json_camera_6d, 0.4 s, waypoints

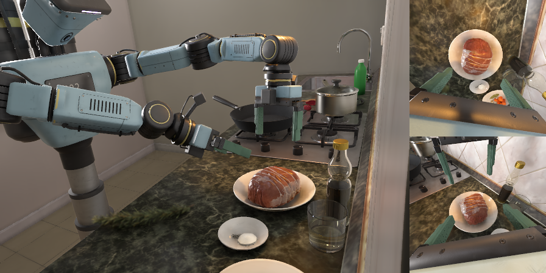R 70 35 720, 87 34 35, 36 3 -93, 110. L 188 -10 764, 2 98 19, 60 14 -79, 110. Camera 451, -12 -93 -34
{"right": {"position": [0.070, 0.035, 0.720], "rotation": [0.327, -0.940, 0.098, 0.364, 0.030, -0.931], "gripper": 0.110}, "left": {"position": [0.188, -0.010, 0.764], "rotation": [0.802, -0.130, 0.583, 0.597, 0.142, -0.790], "gripper": 0.110}}

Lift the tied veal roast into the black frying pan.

{"right": {"position": [0.078, 0.100, 0.744], "rotation": [0.327, -0.940, 0.099, 0.365, 0.029, -0.931], "gripper": 0.110}, "left": {"position": [0.196, 0.056, 0.788], "rotation": [0.802, -0.130, 0.583, 0.597, 0.142, -0.789], "gripper": 0.110}}
